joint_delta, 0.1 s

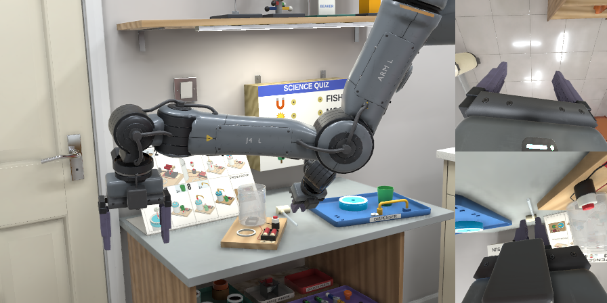R joints 31 40 -92 77 11 -72 -57, 443 -368 67, 47 -57 -67, 77 64 0, 18. L joints 20 2 20 83 23 -98 86, 526 394 229, 11 -12 -99, -78 -63 -1, 94. Torso joints 644. Base. Camera -10 1195 570, 39 -90 -20, -92 -39 -4

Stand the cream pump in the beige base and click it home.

R491471510436493532508500 B500500500
